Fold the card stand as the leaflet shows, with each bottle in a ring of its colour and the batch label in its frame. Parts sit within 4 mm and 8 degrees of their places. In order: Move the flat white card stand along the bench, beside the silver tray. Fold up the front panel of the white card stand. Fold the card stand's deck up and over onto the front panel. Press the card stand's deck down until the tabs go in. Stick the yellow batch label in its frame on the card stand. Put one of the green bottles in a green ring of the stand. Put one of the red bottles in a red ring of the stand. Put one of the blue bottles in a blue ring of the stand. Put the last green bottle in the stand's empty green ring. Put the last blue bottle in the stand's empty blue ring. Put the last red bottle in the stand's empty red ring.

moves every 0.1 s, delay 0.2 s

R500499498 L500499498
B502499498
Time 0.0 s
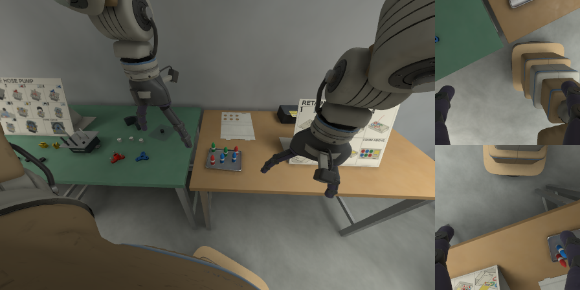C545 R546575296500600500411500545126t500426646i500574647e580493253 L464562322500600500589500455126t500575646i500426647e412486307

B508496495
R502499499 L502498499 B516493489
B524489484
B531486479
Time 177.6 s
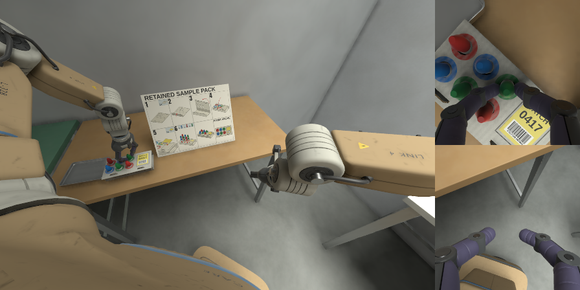C545 R542610320510584553598499482028t500477646i500522646e582533269 L397627359472595514546500589015t500516646i500484647e403514321

L500496499t500489496
L500496499i500516494
L499497499
L499499500
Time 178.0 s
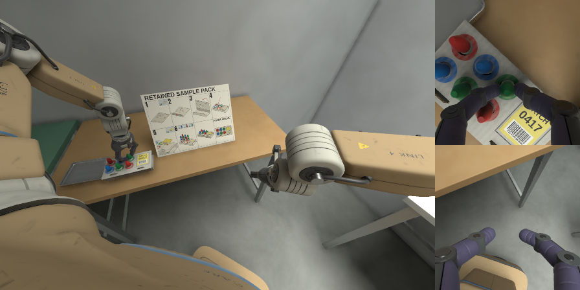C545 R542610320510584553598499482028t500477646i500522646e582533269 L397627360472595514546500589013t500515646i500485646e403514321

L500501499
hold
hold
hold
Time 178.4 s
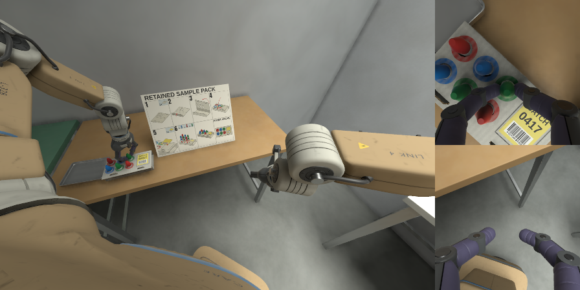C545 R542610320510584553598499482028t500477646i500522646e582533269 L397627360472595514546500589013t500515646i500485647e403514321

L500498499
Lt500492497i500512495
Lt500497499i500504499
Lt500501500i500499500
Lt500503500i500497500
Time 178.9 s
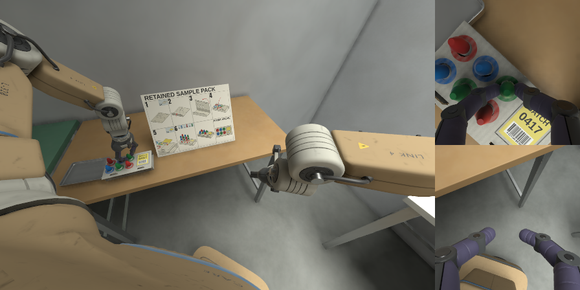C545 R542610320510584553598499482028t500477646i500522646e582533269 L397627360472595514546500589015t500516646i500484647e403514321

Lt500505500i500495500
Lt500506500i500494500
Lt500504500i500496500
hold
L500496498
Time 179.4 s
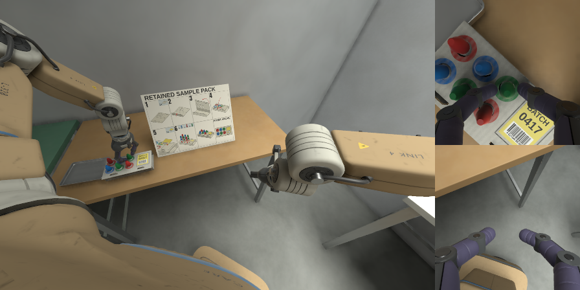C545 R542610320510584553598499482028t500477646i500522646e582533269 L397627360472595514546500589026t500522646i500479647e403514321

L500488498
L500478498
L500473497
L500471495
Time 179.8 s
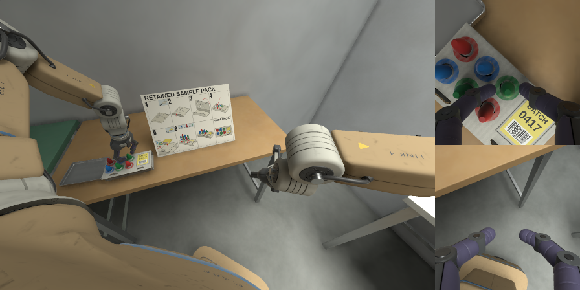C545 R542610320510584553598499482028t500477646i500522646e582533269 L396623360472595514546500589027t500522646i500478647e402511320

L497465489
L494459482
L492456479
L492458480
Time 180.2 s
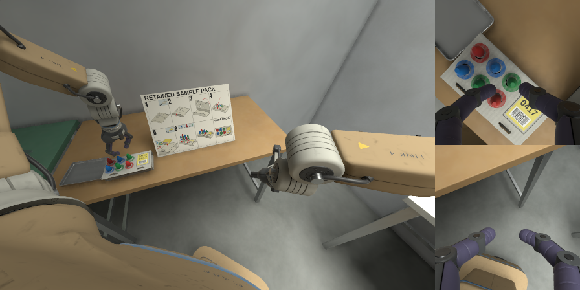C545 R542610320510584553598499482028t500477646i500522646e582533269 L396612357473595515546500589027t500522646i500478647e399505315

L495472486
hold
hold
hold
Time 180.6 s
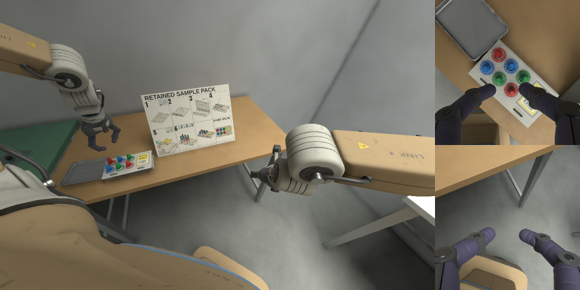C545 R542610320510584553598499482028t500477646i500522646e582533269 L393598351473595515546500589027t500522646i500478647e395495303

hold
hold
hold
hold
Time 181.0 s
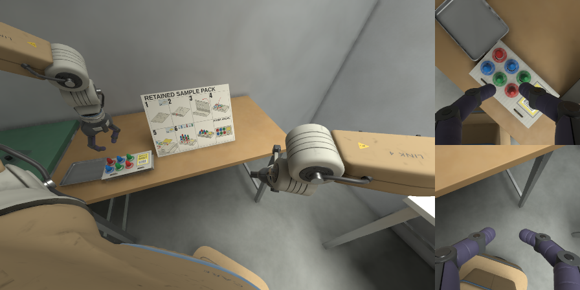C545 R542610320510584553598499482028t500477646i500522646e582533269 L393599351472595514546500589027t500522646i500478647e395495303

hold
hold
hold
hold
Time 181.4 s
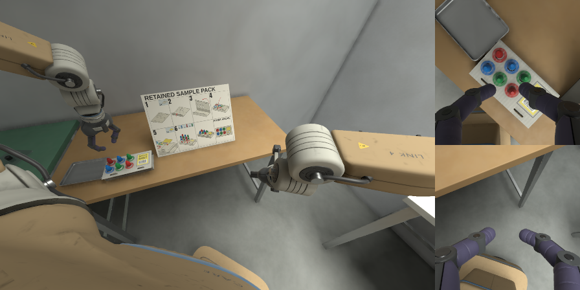C545 R542610320510584553598499482028t500477646i500522646e582533269 L393599351472595514546500589027t500522646i500478647e395495303

hold
hold
hold
hold
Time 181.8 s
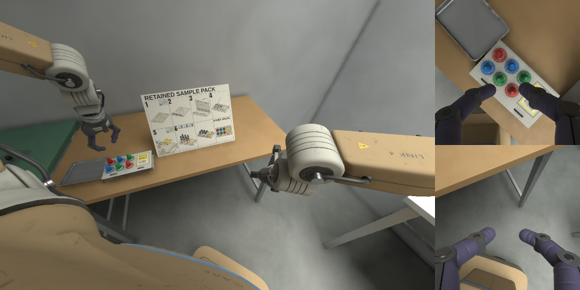C545 R542610320510584553598499482028t500477646i500522646e582533269 L393599351472595514546500589027t500522646i500478647e395495303

done
